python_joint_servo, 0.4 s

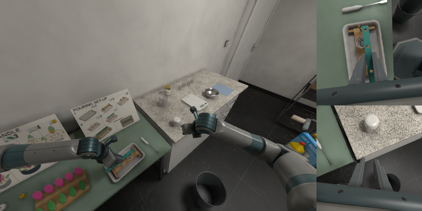R joints 37 45 -51 133 36 -99 63, 536 -226 1049, 46 2 -89, 2 -100 -1, 24. L joints 63 54 -98 130 47 -61 34, 454 181 963, 21 -27 -94, -78 -63 0, 17. Torso joints 906. Base. Head -6 41. Camera 139 -8 1639, 75 -8 -66, -10 -100 0
right.servo_j([0.654, 0.785, -0.892, 2.329, 0.628, -1.723, 1.104])
right.gripper.move(0.024)
left.servo_j([1.102, 0.941, -1.712, 2.273, 0.818, -1.072, 0.589])
left.gripper.move(0.017)
torso.move(0.906)
base.move(0.000, 0.000, 0.000)
head.move(-0.100, 0.720)

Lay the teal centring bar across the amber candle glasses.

left.servo_j([1.117, 0.911, -1.702, 2.209, 0.860, -1.054, 0.552])
left.gripper.move(0.000)
